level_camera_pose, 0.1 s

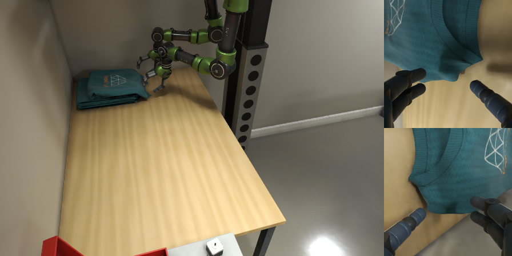R -296 815 1554, -67 72 -19, -69 -70 -20, 60, tips 0 -39 145, 12 38 147, -12 38 147. L -231 816 1347, -66 72 -19, 69 69 21, 60, tips 0 39 145, 12 -38 147, -12 -38 146. Base. Camera 1716, 1 64 77, 100 -1 0
R426704639433572481431430480060t500500500i500500500m500500500 L442704587434572481569569521060t500500500i500500500m500500500 B500500500

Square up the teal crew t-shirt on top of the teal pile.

R427703639433572481431430480060i500501500 L444703587434572481569569521060
